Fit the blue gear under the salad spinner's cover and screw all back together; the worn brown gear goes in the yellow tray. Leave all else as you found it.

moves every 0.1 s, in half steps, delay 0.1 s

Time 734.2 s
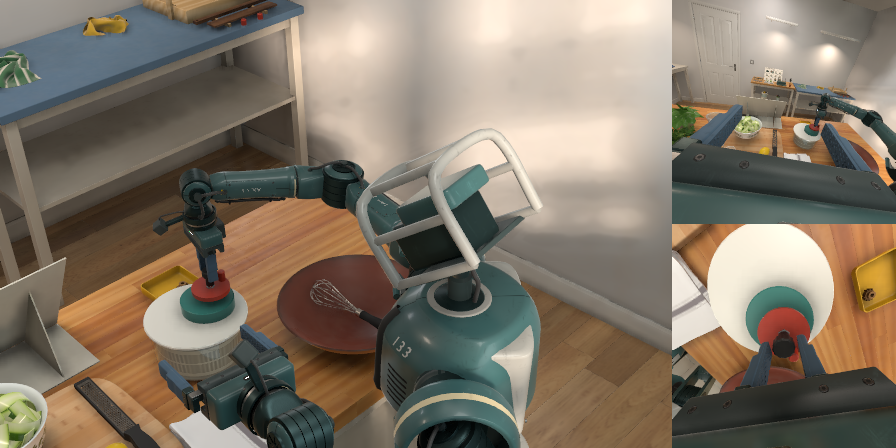C533 R419788648500600500442500582036e492742661 L449696480440508579580504560110e488764420

R500500500499392498500
R500502500500394500500
R500502500500392500500
R500500500502392499500
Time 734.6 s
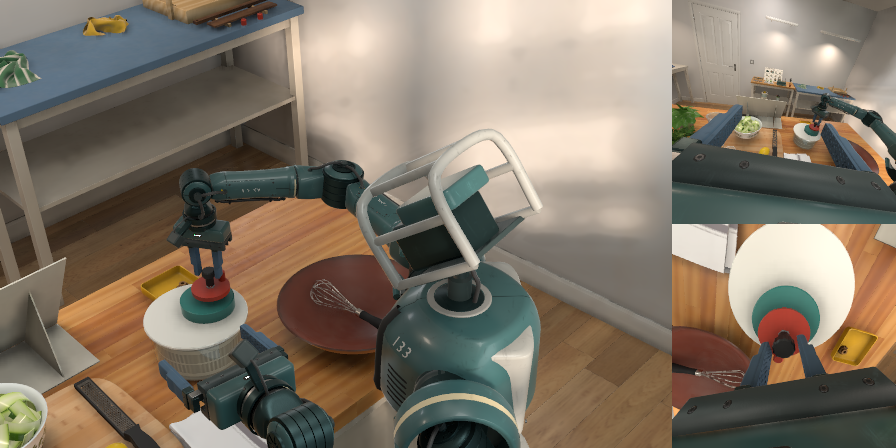C533 R419788648500600500402500518036e492742661 L449695480440508579580504560110e488764420

R500500500502394499500
R500500500502394499500
R500500500500392500500
R500500500500392500500e497494500
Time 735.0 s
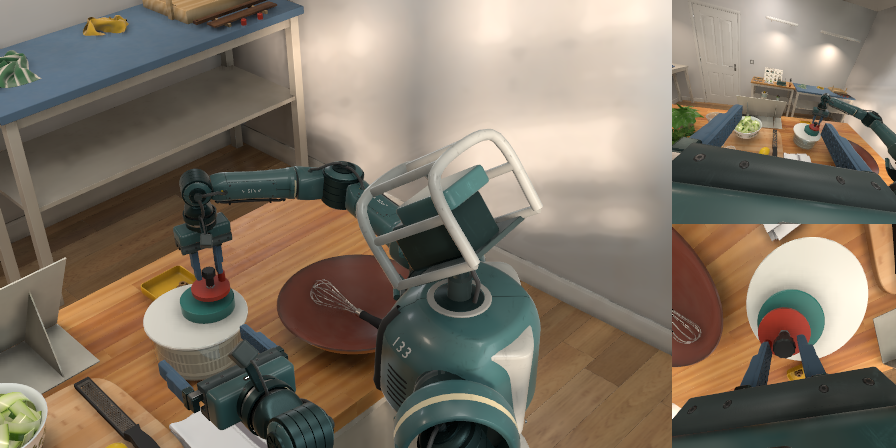C533 R419788648500600501417500444036e492743661 L449695480440508579580504560110e488764420

R500500500500400500464
R500498500502434499500
R500500500502472499500
hold
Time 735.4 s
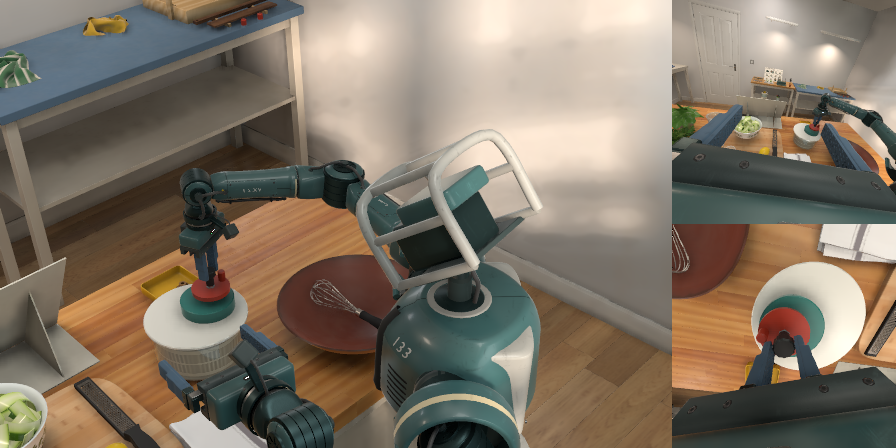C533 R419788648499600501461500408028e493742661 L449695480440508579580504560110e488764420

R500502500500510500500
R500500500500548500500
R500500500500590500500
R500502500500612500500
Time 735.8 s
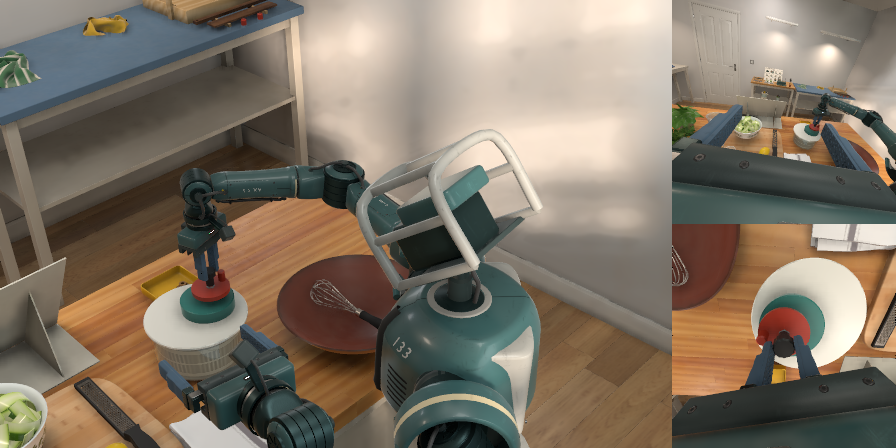C533 R419788648500600501442500418028e493742661 L449695480440507579580504560110e488764420

R500502500500614500500
R500500500498616501500
R500500500498616501500e500494500
R500500500498616501500
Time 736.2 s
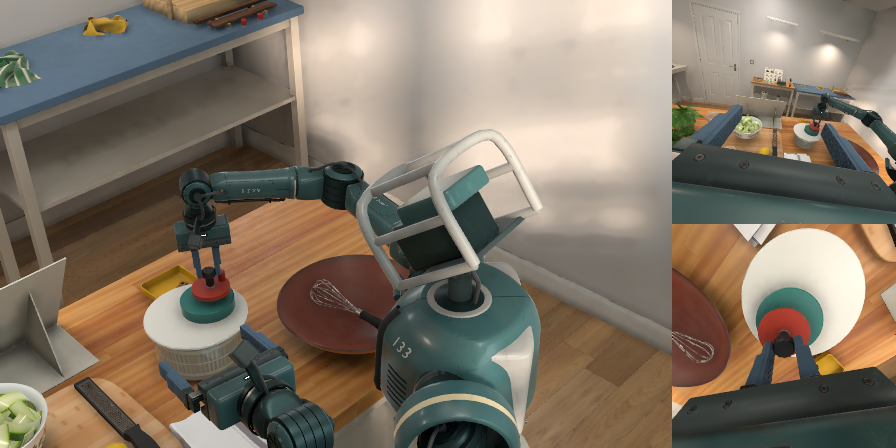C533 R419788648500600501401500487028e492743661 L449695480440508579580504560110e488764420

R500500500498616501500
R500500500498616501500
R500500500500616503500
R500500500500616503500
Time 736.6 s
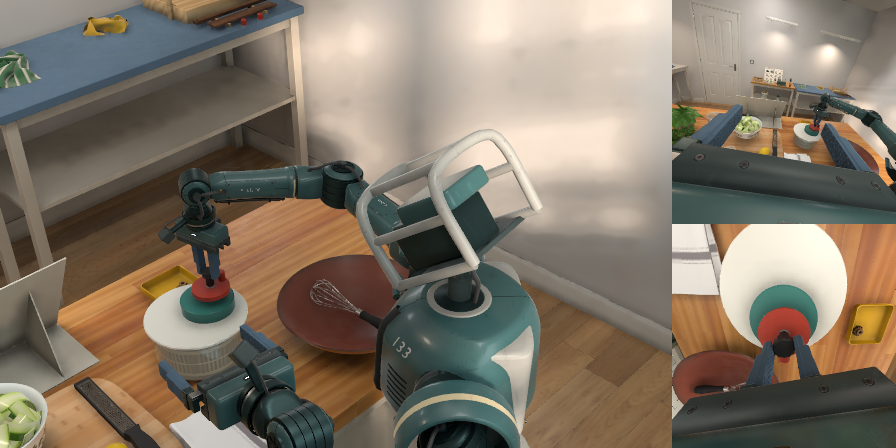C533 R419788648501600500423501564028e492742661 L449695480440508579580504560110e488764420

R500502500500616503500
R500502500501616502500e504496502
R500502500501616502500
R500502500500614500500
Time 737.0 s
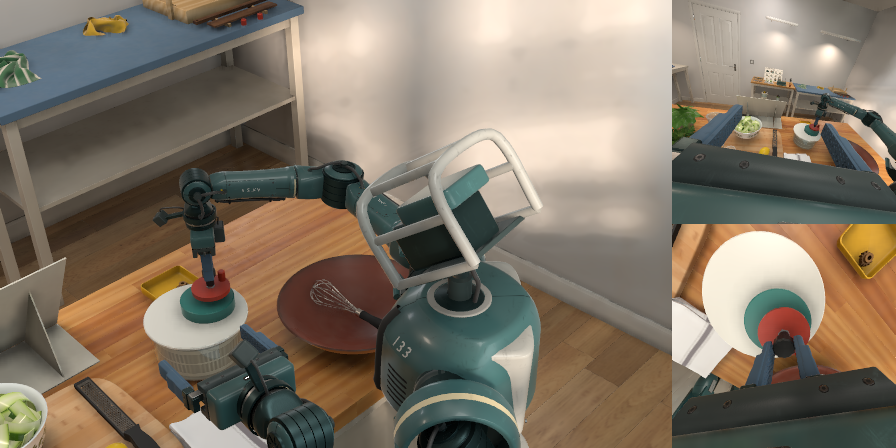C533 R419788648501600500496500600028e492742661 L449695480440507579580504560110e488764420

R500502500500616500500
R500500500501616502500
R500500500501616502500e500494500
R500500500498616501500
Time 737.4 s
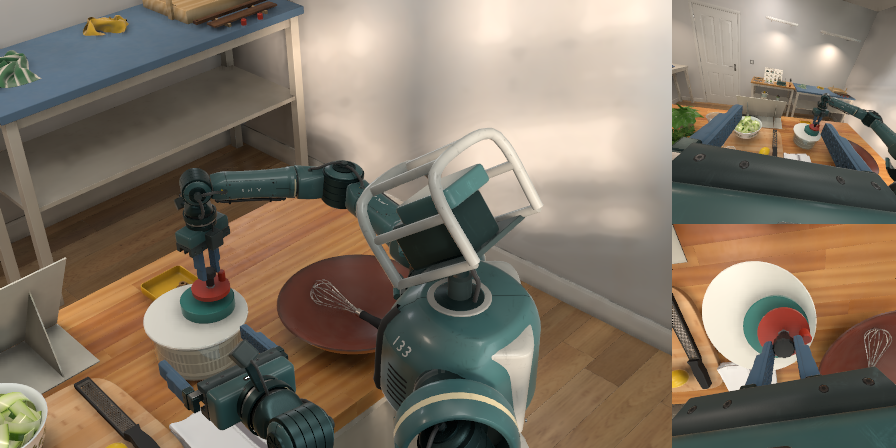C533 R419788648500600500571500571028e492742661 L449695480440507579580504560110e489764420

R500500500498616501500
R498502501501616502500
R497502500501614502500
R498500501500616503500
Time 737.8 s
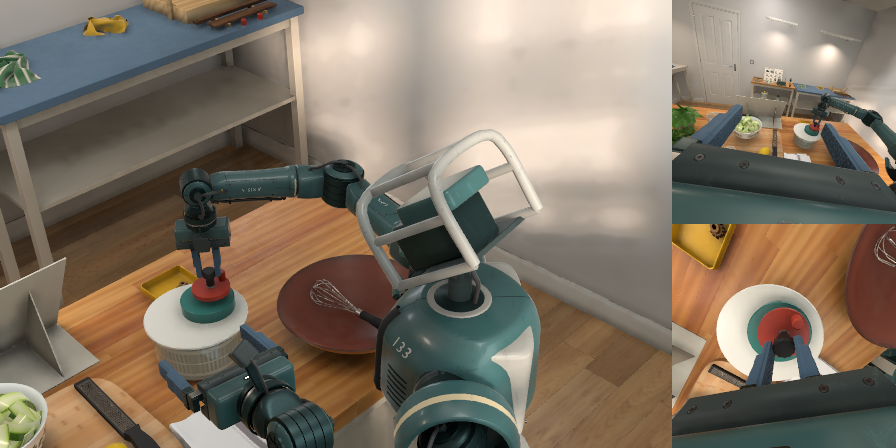C533 R419788648500600500600500496028e492742661 L449695480440508579580504560110e488764420

R500500500500608503500
R500500500500572503500
R499500498501532502510e500494500
R499500498501510502509
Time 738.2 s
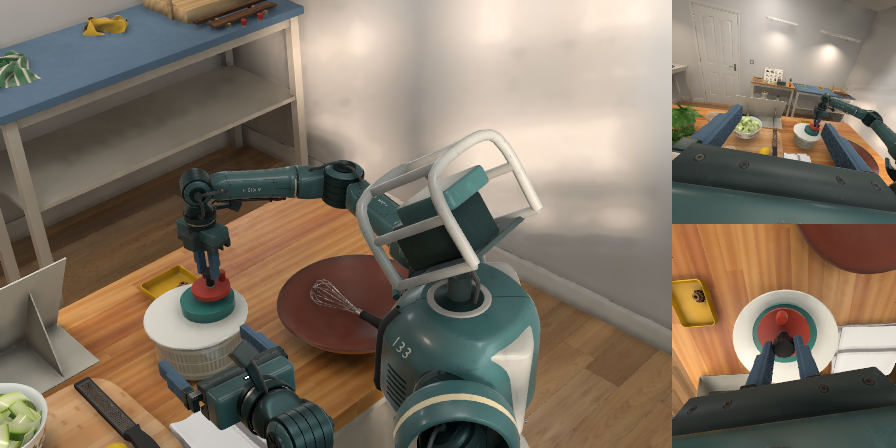C533 R419788648500600500578500438028e493742661 L449695480440508579580504560110e488764420

R500500500501504502500
hold
hold
hold
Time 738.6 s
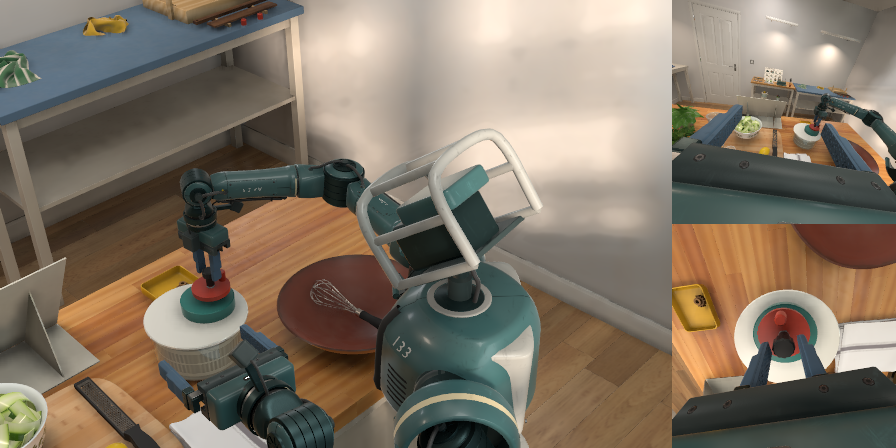C533 R419789648500600500576500436037e493742661 L449695480440508579580504560110e489764420

R499500498
hold
hold
hold
R500500500500458500500
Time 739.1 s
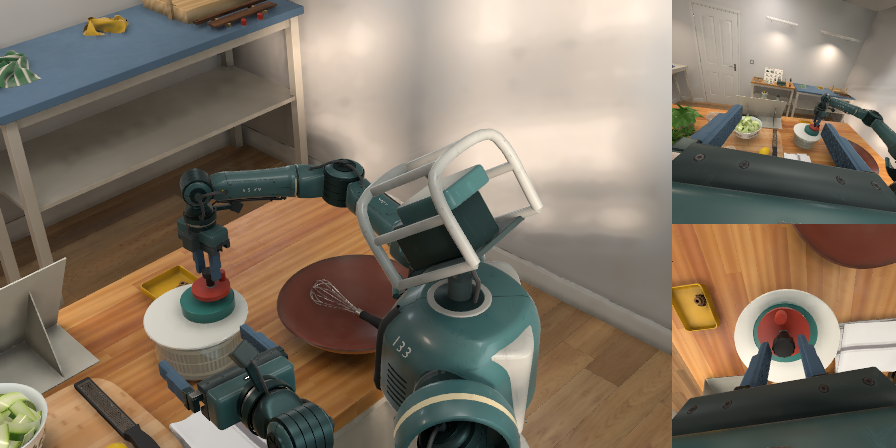C533 R419789648500600500577500436037e493742661 L449695480440508579580504560110e488764420

R500500500500414500500
R500500500500394500500
R500500500500392500500
R500500500502392499500
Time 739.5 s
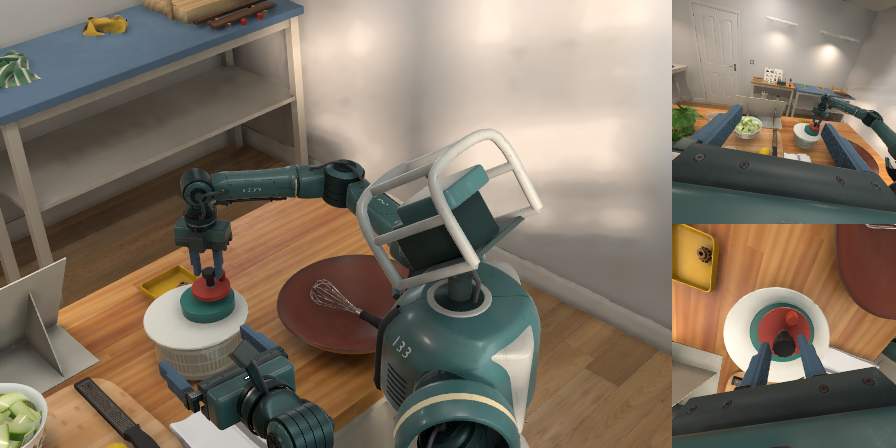C533 R419788648499600500599501488037e493742661 L449695480440507579580504560110e488764420

R500502500502394499500
R500500500502394499500e496494498
R500500500500394500500
R500498500500392500500
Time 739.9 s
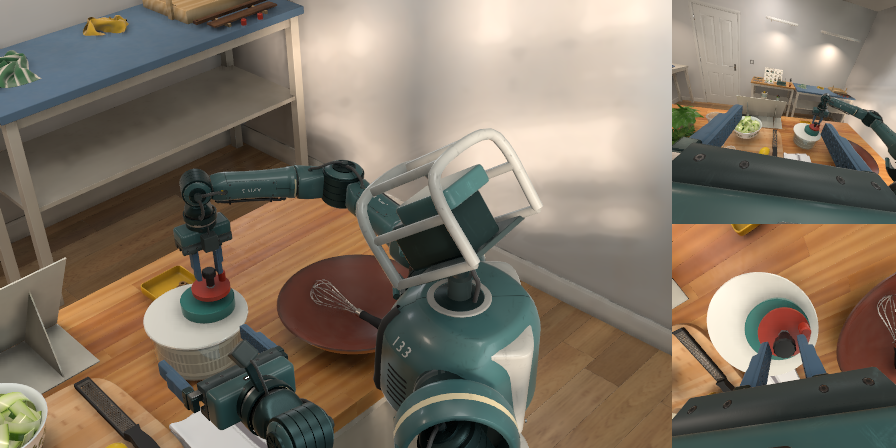C533 R419788648500600500580500560037e493742661 L449695480440508579580504560110e489764420

R500502500500392500500
R500500500502392499500
R500500500502394499500
R500500500500394500500
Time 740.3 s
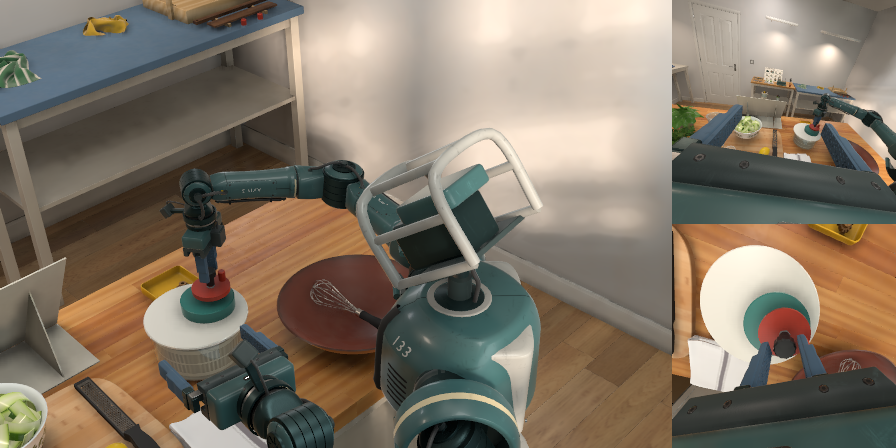C533 R419789648500600500515500599037e492742661 L449695480440508579580504560110e489764420

R501500502500392500500
R501500502502392499500
R500500500502392499500e499494498
R499500498500392497500
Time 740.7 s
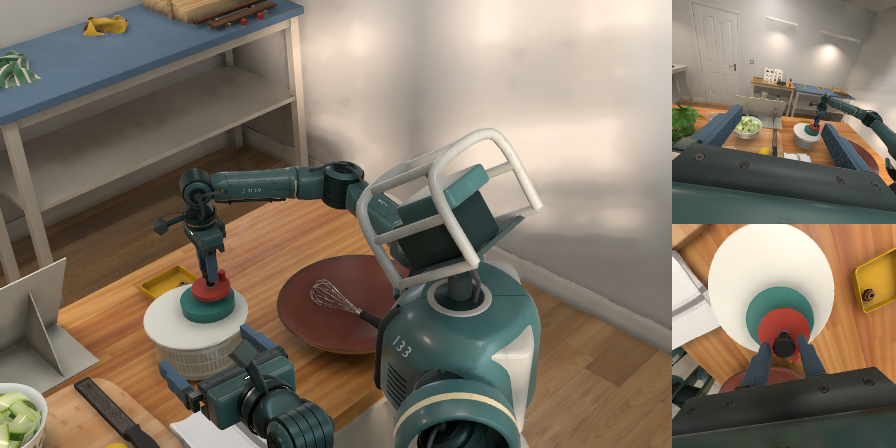C533 R419789648500600500442500581037e492743661 L449695480440507579580504560110e489764420

R500498500499392498500
R500500500500394500500
R501502502500394500500
R500500500500392500500
